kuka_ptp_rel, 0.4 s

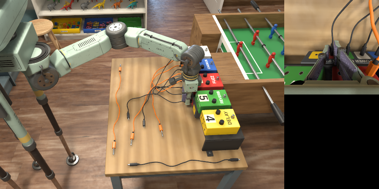R joints -33 98 86 76 -95 -93 -43, 839 -64 57, 5 0 -100, 3 100 0, 11. Torso joints 612. Base. Camera 583 -745 843, 5 68 -73, 100 -8 0

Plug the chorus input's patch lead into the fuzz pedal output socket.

PTP_REL {A1 0.02, A2 0.06, A3 -0.12, A4 -0.08, A5 -0.02, A6 -0.06, A7 0.04}
GRIP(25.6)
